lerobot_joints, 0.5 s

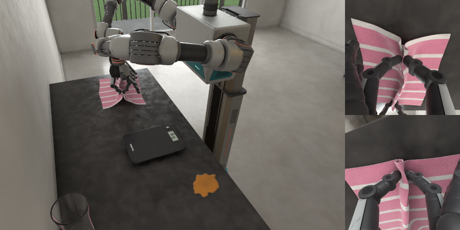R joints -55 132 32 118 -81 54 69, 424 -288 19, 0 0 -100, -97 23 0, 0, tips 0 -10 146, 23 93 137, 0 8 148, -23 91 139. L joints 104 5 -111 88 -74 71 72, 465 -55 66, 0 0 -100, 99 -11 0, 0, tips 0 10 145, 23 -77 146, 0 -8 147, -23 -78 145. Torso joints 716. Base. Camera 661 973 699, -33 -72 -60, -92 40 3
{"right_j1.pos": -54.6, "right_j2.pos": 131.7, "right_j3.pos": 32.0, "right_j4.pos": 118.1, "right_j5.pos": -81.3, "right_j6.pos": 53.9, "right_j7.pos": 68.5, "right_grip.pos": 0, "right_thumb_x.pos": 0.0, "right_thumb_y.pos": -10.2, "right_thumb_z.pos": 145.5, "right_index_x.pos": 23.0, "right_index_y.pos": 93.1, "right_index_z.pos": 137.2, "right_middle_x.pos": 0.0, "right_middle_y.pos": 7.8, "right_middle_z.pos": 147.6, "right_ring_x.pos": -23.0, "right_ring_y.pos": 90.7, "right_ring_z.pos": 138.8, "left_j1.pos": 104.4, "left_j2.pos": 4.5, "left_j3.pos": -110.9, "left_j4.pos": 88.0, "left_j5.pos": -74.1, "left_j6.pos": 71.3, "left_j7.pos": 72.1, "left_grip.pos": 0, "left_thumb_x.pos": 0.0, "left_thumb_y.pos": 9.8, "left_thumb_z.pos": 145.4, "left_index_x.pos": 23.0, "left_index_y.pos": -77.3, "left_index_z.pos": 145.5, "left_middle_x.pos": 0.0, "left_middle_y.pos": -7.9, "left_middle_z.pos": 147.0, "left_ring_x.pos": -23.0, "left_ring_y.pos": -78.2, "left_ring_z.pos": 144.9, "t1.pos": 716.1, "forward.pos": 0.0, "left.pos": 0.0, "turn_left.pos": 0.0}

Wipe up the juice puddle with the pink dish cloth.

{"right_j1.pos": -53.1, "right_j2.pos": 130.8, "right_j3.pos": 31.9, "right_j4.pos": 118.4, "right_j5.pos": -80.5, "right_j6.pos": 55.1, "right_j7.pos": 66.6, "right_grip.pos": 0, "right_thumb_x.pos": 0.0, "right_thumb_y.pos": 0.8, "right_thumb_z.pos": 141.5, "right_index_x.pos": 23.0, "right_index_y.pos": 91.6, "right_index_z.pos": 137.8, "right_middle_x.pos": 0.0, "right_middle_y.pos": -7.2, "right_middle_z.pos": 140.6, "right_ring_x.pos": -23.0, "right_ring_y.pos": 91.8, "right_ring_z.pos": 137.4, "left_j1.pos": 104.4, "left_j2.pos": 4.5, "left_j3.pos": -110.9, "left_j4.pos": 88.1, "left_j5.pos": -74.1, "left_j6.pos": 71.3, "left_j7.pos": 72.2, "left_grip.pos": 0, "left_thumb_x.pos": 0.0, "left_thumb_y.pos": -0.3, "left_thumb_z.pos": 141.2, "left_index_x.pos": 23.0, "left_index_y.pos": -77.2, "left_index_z.pos": 145.6, "left_middle_x.pos": 0.0, "left_middle_y.pos": 6.8, "left_middle_z.pos": 139.9, "left_ring_x.pos": -23.0, "left_ring_y.pos": -78.1, "left_ring_z.pos": 144.9, "t1.pos": 716.0, "forward.pos": 0.0, "left.pos": 0.1, "turn_left.pos": 0.0}
